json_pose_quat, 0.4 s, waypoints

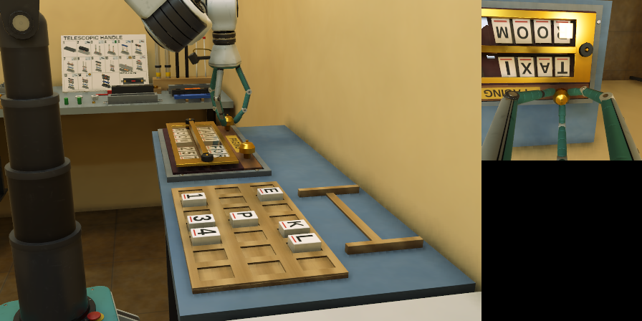R 486 64 48, 4 5 -100, 64 77 7, 30, tips 0 -22 198, 17 10 199, -19 12 199. Base. Camera 26 -1263 360, 34 90 -29, 94 -35 0
{"arm": {"position": [0.486, 0.064, 0.048], "rotation": [0.011, 0.339, 0.940, 0.032], "gripper": 0.030, "thumb": [0.000, -0.022, 0.198], "index": [0.017, 0.010, 0.199], "middle": [-0.019, 0.012, 0.199]}, "base": [0.000, 0.000, 0.000]}

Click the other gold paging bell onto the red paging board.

{"arm": {"position": [0.486, 0.064, 0.040], "gripper": 0.014, "thumb": [0.000, -0.003, 0.192], "index": [-0.008, -0.006, 0.188], "middle": [0.006, -0.003, 0.189]}, "base": [0.000, -0.001, 0.000]}
